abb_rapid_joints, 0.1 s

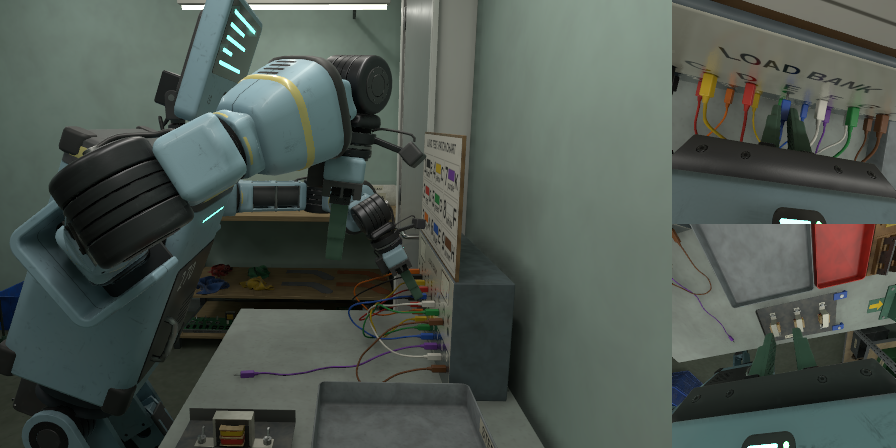R joints 149 61 -96 104 -61 115 -131, 396 -344 350, -12 1 -99, -1 -100 0, 25. L joints 110 31 -89 103 59 -80 74, 579 108 134, 51 -3 -86, -2 -100 2, 11. Torso joints 443. Base. Camera 399 -988 508, 0 98 -19, 100 0 0
T_ROB_R: MoveAbsJ [148.6,61.3,-95.8,103.9,-60.5,115.0,-131.1], vmax, fine, tool0;
T_ROB_R: g_MoveTo 24.8;
T_ROB_L: MoveAbsJ [109.6,30.8,-89.2,103.3,58.7,-79.7,74.0], vmax, fine, tool0;
T_ROB_L: g_MoveTo 10.8;
Set_torso [443.3];
Set_base [0.0,0.0,0.0];

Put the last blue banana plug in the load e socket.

T_ROB_L: MoveAbsJ [109.6,30.7,-89.2,102.9,58.5,-79.5,73.8], vmax, fine, tool0;
T_ROB_L: g_MoveTo 0.0;
Set_base [0.1,0.0,0.0];
